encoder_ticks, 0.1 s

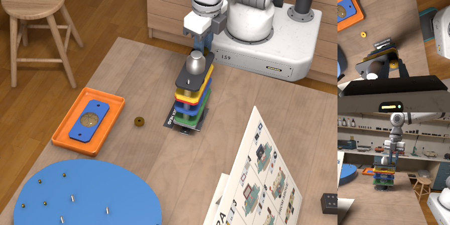R joints 7 5 104 0 72 101, 456 -51 194, 1 1 -100, -95 31 0, 23. Torso joints 400. Camera 1325 142 1011, -61 -19 -76, -32 95 2
2126,2111,3228,2050,2869,3196,23,400

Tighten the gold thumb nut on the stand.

2126,2112,3226,2047,2871,3436,0,400
